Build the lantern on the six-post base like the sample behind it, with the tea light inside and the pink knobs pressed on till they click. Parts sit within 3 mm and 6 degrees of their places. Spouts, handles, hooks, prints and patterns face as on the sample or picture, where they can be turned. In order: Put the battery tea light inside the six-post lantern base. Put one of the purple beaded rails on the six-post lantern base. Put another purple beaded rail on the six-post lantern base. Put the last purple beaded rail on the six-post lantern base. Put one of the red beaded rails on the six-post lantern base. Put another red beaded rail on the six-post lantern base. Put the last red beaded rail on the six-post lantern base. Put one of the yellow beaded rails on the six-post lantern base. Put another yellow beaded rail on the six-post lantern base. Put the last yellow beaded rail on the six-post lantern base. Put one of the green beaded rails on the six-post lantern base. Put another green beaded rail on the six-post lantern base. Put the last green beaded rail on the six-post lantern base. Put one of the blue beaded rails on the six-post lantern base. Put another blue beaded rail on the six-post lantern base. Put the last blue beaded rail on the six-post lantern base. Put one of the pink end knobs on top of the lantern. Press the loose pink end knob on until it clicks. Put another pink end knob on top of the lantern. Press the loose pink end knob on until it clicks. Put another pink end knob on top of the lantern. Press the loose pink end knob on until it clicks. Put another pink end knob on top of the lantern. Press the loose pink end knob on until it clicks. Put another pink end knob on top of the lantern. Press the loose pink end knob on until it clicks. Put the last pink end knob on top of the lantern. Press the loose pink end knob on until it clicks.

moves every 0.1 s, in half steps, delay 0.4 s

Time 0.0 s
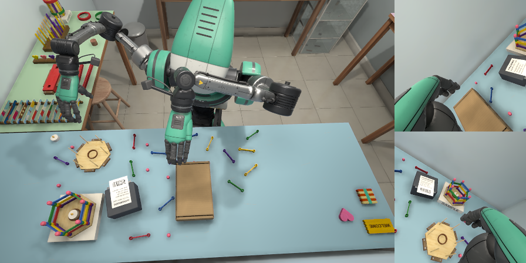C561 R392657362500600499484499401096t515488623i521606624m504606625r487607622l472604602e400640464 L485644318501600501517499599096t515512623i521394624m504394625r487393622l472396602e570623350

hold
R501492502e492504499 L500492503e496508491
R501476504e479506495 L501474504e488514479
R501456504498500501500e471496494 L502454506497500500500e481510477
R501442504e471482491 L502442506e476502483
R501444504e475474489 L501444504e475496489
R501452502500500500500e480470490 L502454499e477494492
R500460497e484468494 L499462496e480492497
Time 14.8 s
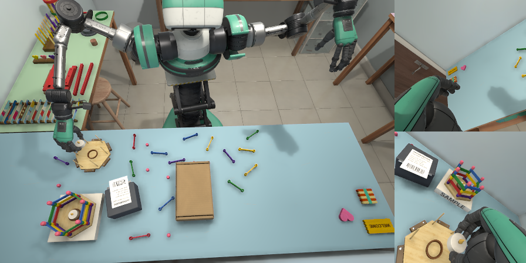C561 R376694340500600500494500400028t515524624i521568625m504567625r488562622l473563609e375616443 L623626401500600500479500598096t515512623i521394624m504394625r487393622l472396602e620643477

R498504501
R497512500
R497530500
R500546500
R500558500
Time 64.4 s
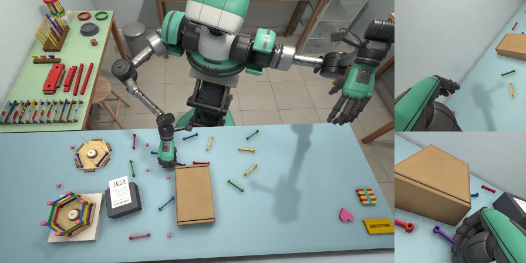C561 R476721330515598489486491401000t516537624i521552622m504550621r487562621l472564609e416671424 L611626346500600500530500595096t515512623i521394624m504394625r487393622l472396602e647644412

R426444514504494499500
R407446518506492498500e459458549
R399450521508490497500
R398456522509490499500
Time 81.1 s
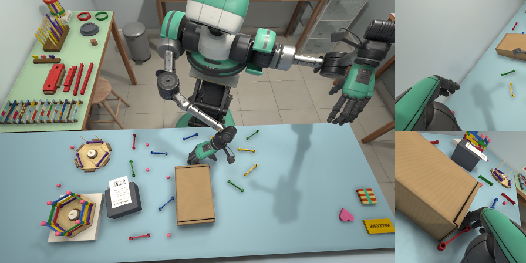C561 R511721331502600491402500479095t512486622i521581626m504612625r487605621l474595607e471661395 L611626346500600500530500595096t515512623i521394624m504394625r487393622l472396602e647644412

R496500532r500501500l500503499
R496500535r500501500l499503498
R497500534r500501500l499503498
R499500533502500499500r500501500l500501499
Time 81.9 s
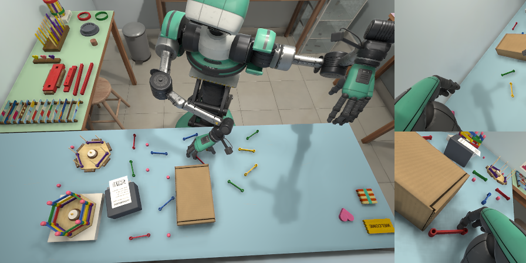C561 R510721341502600491402500479095t512486622i521581626m504612625r487608621l473600605e463662395 L611626346500600500530500595096t515512623i521394624m504394625r487393622l472396602e647644412

Rr500501500l499501500
R500500503r500501500l499501500
Ri500499500r500501500
Rl500502499
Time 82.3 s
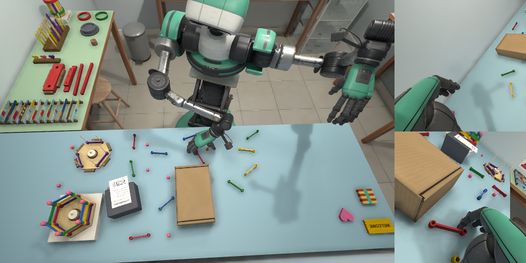C561 R510721346502600492402500478095t512486622i521581626m504612625r487609621l474597606e461662396 L611626346500600500530500595096t515512623i521394624m504394625r487393622l472396602e647644412

hold
R500498500t503509503i500497500m500492501r500493501l499498501
R497494500t503514503i500492500m500486501r500487501l499492503
R494486499t503516502i500488500m500483501r500485501l499489503
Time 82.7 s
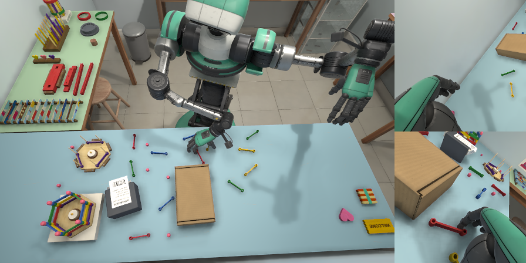C561 R510721347502600492402500478095t512486622i521581626m504612625r487611620l473597606e461663396 L611626346500600500530500595096t515512623i521394624m504394625r487393622l472396602e647644412

R494478499t501511500i500487500m500488500r500487500l500488502
R499468498500498500500t500508499i500493500m500489500r500488500l500490500e495478496
R500462493501492502500t500509500i500493500m500488500r500488500e495470496
R497460485503484500500t500511500m500488500r500488500l500493499e492458496
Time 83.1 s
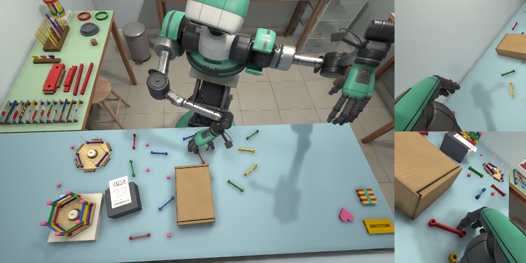C561 R510721347502600492402500479077t514496625i521576626m504602625r487601621l473591608e461663396 L611626346500600500530500595096t515512623i521394624m504394625r487393622l472396602e647644412

R494466477506474501500t500511500m500488500r500488500l500490500e489452498
R493478470507466503500t500510500m500488500r500488500l500489500e490460500
R494496467508462504500t500510500m500488500r500488500l500494500e491478501
R494510467508462504500t500511500m500487500r500488500l500495500e491492501
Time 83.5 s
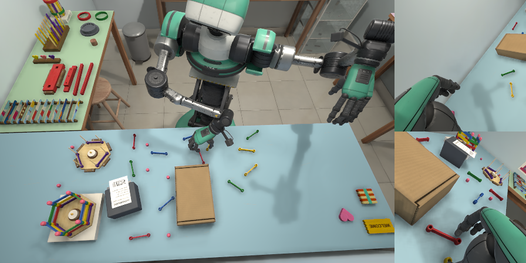C561 R510715346502600492403500475052t515509625i521565626m504586626r487586622l473578609e459659395 L611626346500600500530500595096t515512623i521394624m504394625r487393622l472396602e647644412

R495522476507472503500m499492500r500495500e496502501
R497526485504482502500t501504499i500498499m500499499r500495500
R498520494t500502500i500500499m500498500
Rt500502500
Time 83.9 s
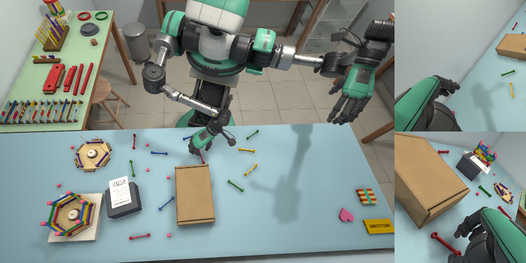C561 R508711340501600498412500453031t515521625i521562626m504572626r487571622l473568609e458651395 L611626346500600500530500595096t515512623i521394624m504394625r487393622l472396602e647644412

Rt500506499i500499500m500497500
Rt500502500i500501501m500498500
Rt500503499i500499500
R501504502499504498500t500500501i500501500m500499500
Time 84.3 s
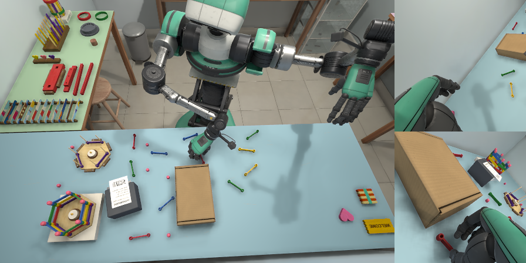C561 R508716337500600501417500444021t515527624i521561625m504566625r487564622l473565609e457652395 L611626346500600500530500595096t515512623i521394624m504394625r487393622l472396602e647644412

R505512504499514498500i500501500
R505520504500518500500e519530499
R505524504500514500500e517536500
R501522502500508500500e508532501
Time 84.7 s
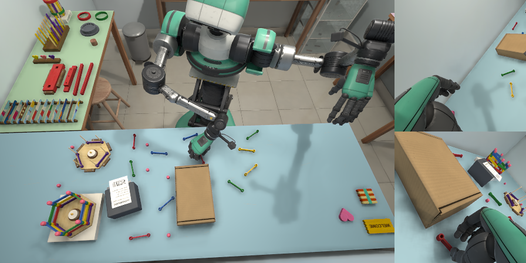C561 R508716337500600500417500444016t515531624i521562625m504564626r487564622l473565609e457652395 L611626346500600500530500595096t515512623i521394624m504394625r487393622l472396602e647644412

R501516502e504522502
R500508500e501516502
R500504500
hold
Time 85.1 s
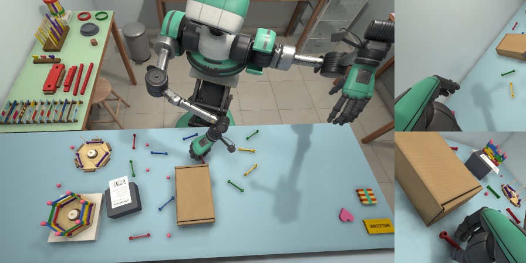C561 R509720338501600500412501452017t515531625i521563625m504563625r487564622l473565609e460657395 L612626346500600500530500595096t515512623i521394624m504394625r487393622l472396602e647644412

Rt500499499
hold
Rt500500499i500496500m500495500r500496501
Rt502513498i500497499m500493498r500495500
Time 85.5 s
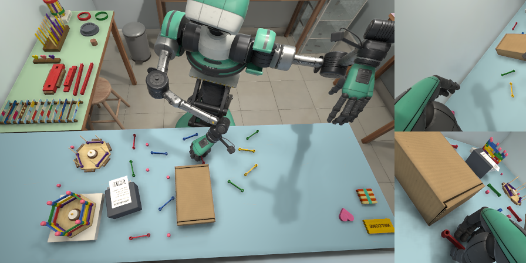C561 R509721338501600500412501453017t515531625i521563625m504563625r487564622l473565609e460660396 L611626346500600500530500595096t515512623i521394624m504394625r487393622l472396602e647644412

Rt501512499i500491497m500493498r500494499
Rt501512498i500491497m500492497r501493498
Rt501510498m500493498r501493498
Rt502514496i500494498m500493498
Rt502516495m500493497
Rt502519492i500493497m500492496
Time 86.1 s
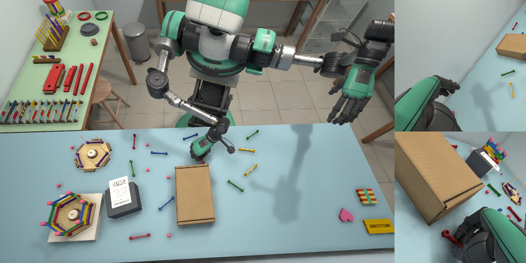C561 R509722338500600500412500453003t516539623i521559624m504557624r487559622l473565609e460660396 L611626346500600500530500595096t515512623i521394624m504394625r487393622l472396602e647644412

Rt502521490m501491495
Rt501522489
Rt501522489
hold
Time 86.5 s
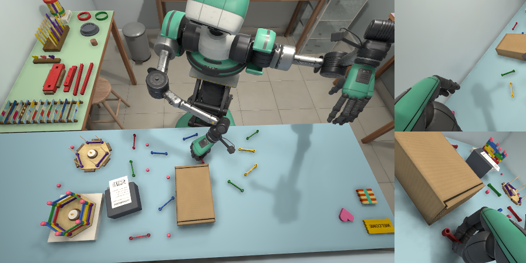C561 R509721338501600500412501453000t517542624i521557624m504554624r488553620l473565609e460660396 L611626346500600500530500595096t515512623i521394624m504394625r487393622l472396602e647644412

hold
R486484501500502500500
R467466502500504500500
R435454502498510501500
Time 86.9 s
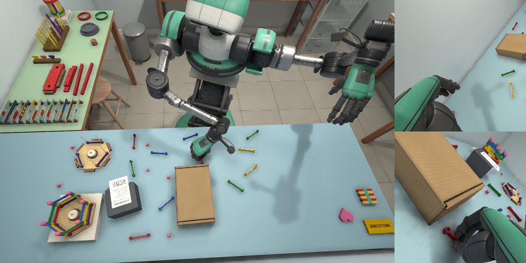C561 R509721338500600500412500453000t517544623i522558624m504554624r488552620l473565609e460660396 L611626346500600500530500595096t515512623i521394624m504394625r487393622l472396602e647644412

R410454505500514500500
R391456507501516502500e420462523
R384460507501516502500e423436526
R381464506501516502500e428434530
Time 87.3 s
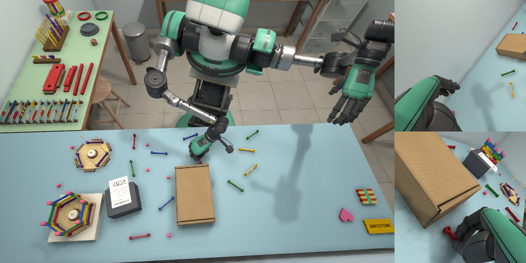C561 R506719338500600500411500454000t518544623i522559624m504554624r488552620l473565609e457659396 L612626346500600500530500595096t515512623i521394624m504394625r487393622l472396602e647644412

R383468505501518502500e430456536
R383470505501518502500e434478538
R381472506501518502500e437482543
R381474506501518502500
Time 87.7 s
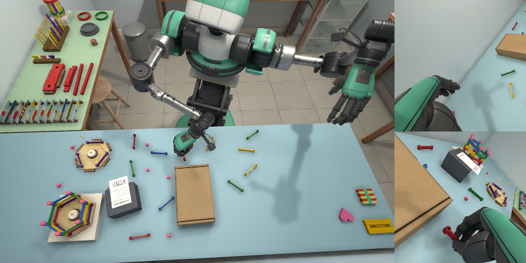C561 R486710339500600500407499463000t518544623i522559624m504554624r488552620l473565609e442651400 L611626346500600500530500595096t515512623i521394624m504394625r487393622l472396602e647644412

R381472506501518502500
R381476506501518502500
R381478506500516503500e455490544
R381480506500516503500e464488538
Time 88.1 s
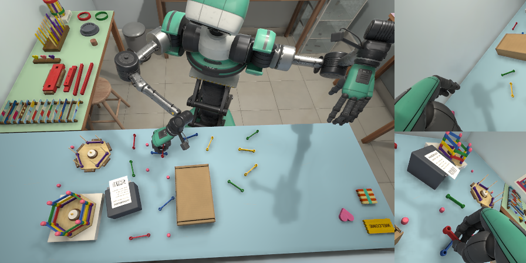C561 R462704340499600500403499475000t518544623i522559624m504554624r488552620l473565609e429645408 L611626346500600500530500595096t515512623i521394624m504394625r487393622l472396602e647644412

R381480506501518502500e468490538
R381480506500518500500e473492534
R380482505498518501500
R380484505500518503500
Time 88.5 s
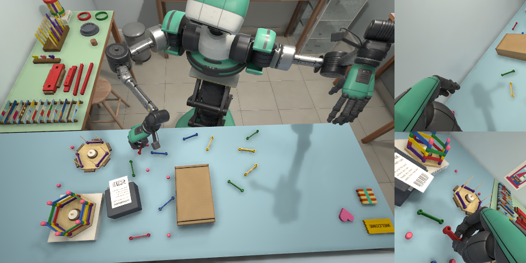C561 R438699341498600500401498487000t518544623i522559624m504554624r488552620l473565609e419643417 L611626346500600500530500595096t515512623i521394624m504394625r487393622l472396602e647644412

R381486506501518502500
R381488506501518502500
R379490506500518503500e496500505
R380494505500516503500e502500496
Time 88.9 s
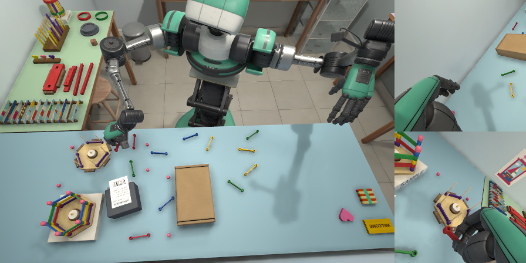C561 R414695343498600501400498499000t518544623i522559624m504554624r488552620l473565609e413641424 L611626346500600500530500595096t515512623i521394624m504394625r487393622l472396602e647644412

R382496504500516503500e509502486
R395502504500516503500e515512480
R410510505500514503500
R439518504500508503500
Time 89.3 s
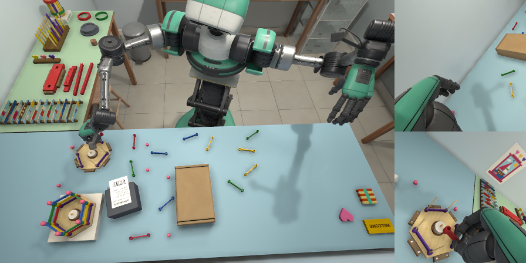C561 R390693344498600502401498511000t518544623i522559624m504554624r488552620l473565609e411642426 L611626346500600500530500595096t515512623i521394624m504394625r487393622l472396602e647644412

R466520500500504503500
R488514497
hold
hold
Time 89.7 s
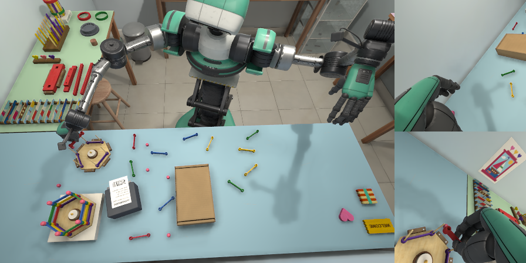C561 R368693345497600502403497522000t518544623i522559624m504554624r488552620l473565609e414644422 L611626346500600500530500595096t515512623i521394624m504394625r487393622l472396602e647644412

hold
hold
R502504503501498504500
R505508504503494510500
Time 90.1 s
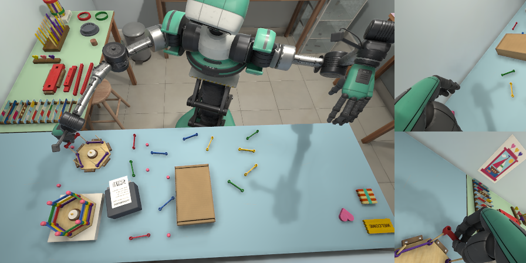C561 R363696345496600502403496524000t518544623i522559624m504554624r488552620l473565609e415646420 L611626346500600500530500595096t515512623i521394624m504394625r487393622l472396602e647644412

R504508502
R503508500
R500510500
R500516500
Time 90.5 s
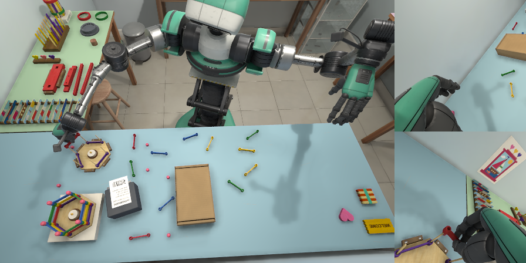C561 R364697345494600503403494523000t518544623i522559624m504554624r488552620l473565609e415646421 L611626346500600500530500595096t515512623i521394624m504394625r487393622l472396602e647644412

R500528500
R501540502
R501548502
R500550500
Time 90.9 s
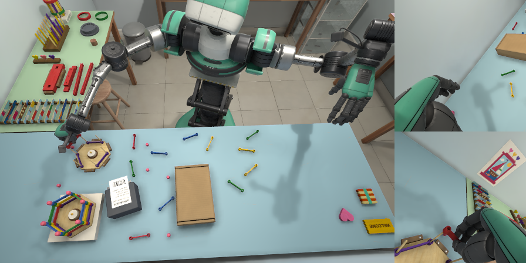C561 R364699346491600503403491521000t518544623i522559624m504554624r488552620l473565609e414646422 L611626346500600500530500595096t515512623i521394624m504394625r487393622l472396602e647644412

R500550500
R500546500
R501532502
R500516500
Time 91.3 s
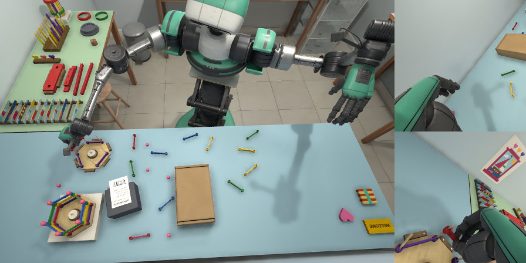C561 R364707346492600503403491521000t518544623i522559624m504554624r488552620l473565609e414650422 L611626346500600500530500595096t515512623i521394624m504394625r487393622l472396602e647644412

hold
hold
hold
Rt499503499i500495498m500498499
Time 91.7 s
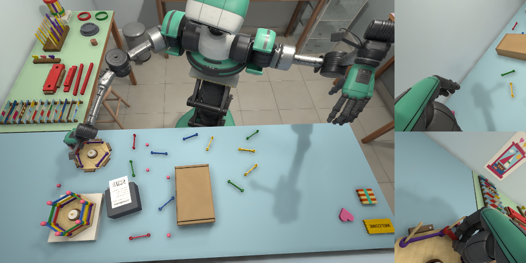C561 R364715346492600503403491521000t518544623i522559624m504554624r488552620l473565609e415654420 L611626346500600500530500595096t515512623i521394624m504394625r487393622l472396602e647644412

Rt500499500i500499500m500499500
Ri500501500m500501500r500501500l500501500
R498498501t500500499i500502500m500502500r500502500l500502500
R496498501t500499500i500503500m500502500r500503500l500503500
R494496502t500498500i500503500m500503500r500504500l500504500
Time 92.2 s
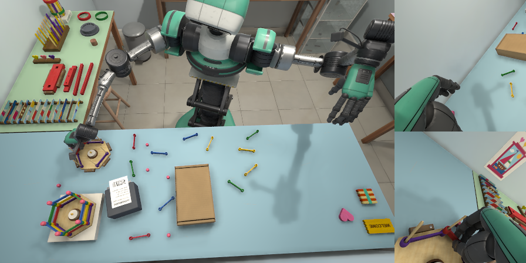C561 R364715346492600503403491521000t518543623i522559624m504555624r488552620l473565609e415654420 L611626346500600500530500595096t515512623i521394624m504394625r487393622l472396602e647644412

R497480502t500496500i500504500m500504500r500504500
R498458501i500501500m500503500l500501500e492476506
R500430500t499497500i500499500m500502500r500503501l500498500e491462509
R502412499t498495501i499498501m500502501r500504501l500496500
